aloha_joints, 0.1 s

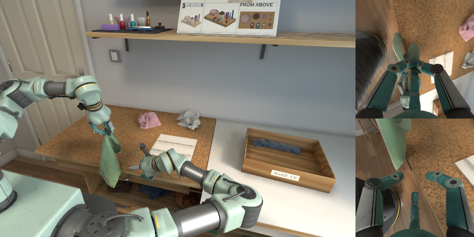R joints 76 57 -83 127 -115 45 -66, 466 -87 44, 32 72 -61, 66 -63 -40, 55, tips 0 -35 147, 31 18 147, -31 18 147. L joints 116 21 -88 106 -122 118 63, 480 59 209, 32 6 -94, 89 31 32, 0, tips 0 6 147, 6 -3 148, -10 -6 149. Torso joints 218. Base. Camera -141 -421 666, 85 22 -47, 25 -97 1
[2.031, 0.369, -1.532, 1.849, -2.135, 2.065, 1.106, 0.00, 0.000, 0.006, 0.147, 0.006, -0.003, 0.148, -0.010, -0.006, 0.149, 1.329, 0.990, -1.450, 2.210, -2.011, 0.786, -1.153, 0.39, 0.000, -0.035, 0.147, 0.031, 0.018, 0.147, -0.031, 0.018, 0.147, 0.218, 0.000, 0.000, 0.000]

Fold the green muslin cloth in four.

[2.020, 0.360, -1.553, 1.771, -2.134, 2.039, 1.036, 0.03, 0.000, -0.008, 0.140, -0.010, 0.006, 0.137, 0.010, 0.006, 0.136, 1.329, 0.990, -1.450, 2.210, -2.011, 0.787, -1.153, 0.39, 0.000, -0.036, 0.147, 0.031, 0.018, 0.147, -0.031, 0.018, 0.147, 0.218, 0.000, 0.000, 0.000]
